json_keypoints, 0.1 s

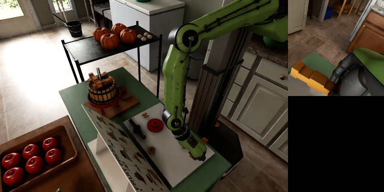R 167 -520 82, -5 19 -98, 98 20 -1, 16, tips 15 31 124, 24 63 125, 5 62 125, -10 42 56. Base. Camera 355 -906 771, -61 41 -68, 57 82 -2
{"arm": {"points": [172.5, -543.5, 199.5, 148.9, -523.9, 82.0, 184.4, -516.6, 81.7], "thumb": [15.1, 31.1, 124.0], "index": [23.7, 62.6, 125.4], "middle": [5.5, 62.3, 125.4], "ring": [-10.0, 42.1, 56.4]}, "base": [0.0, 0.0, 0.000]}

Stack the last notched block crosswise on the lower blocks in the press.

{"arm": {"points": [203.8, -569.4, 231.8, 184.5, -542.6, 116.0, 205.5, -537.2, 115.7], "thumb": [18.1, 55.6, 114.6], "index": [21.8, 50.4, 121.3], "middle": [5.1, 49.9, 120.3], "ring": [-10.0, 42.8, 55.8]}}
